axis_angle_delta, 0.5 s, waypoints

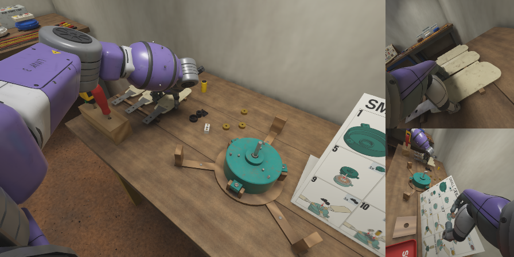R 463 -332 322, 0 0 -100, 61 79 0, 16, tips 17 25 106, 17 69 108, 6 44 74, -10 40 66. L 556 492 20, 9 8 -99, 5 -100 -8, 63, tips 16 -8 124, 21 -88 125, 4 -84 125, -13 -85 122. Base. Head 38 47. Camera 156 50 491, 54 43 -73, 62 -78 0

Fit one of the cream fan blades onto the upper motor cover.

right position: 0.0 0.0 0.0; gripper: 1.6; thumb: 0.0 0.0 0.0; index: 0.0 0.0 0.0; middle: 0.0 0.0 0.0; ring: 0.0 0.0 0.0
left position: -0.1 -0.4 4.9; rotation: 0.03 0.00 -1.00 0.7; gripper: 4.7; thumb: 0.0 -1.4 0.0; index: -0.1 1.1 0.0; middle: 0.0 0.2 0.0; ring: 0.0 0.3 0.0
base: 0.0 0.0 0.0
head: -0.1 0.0
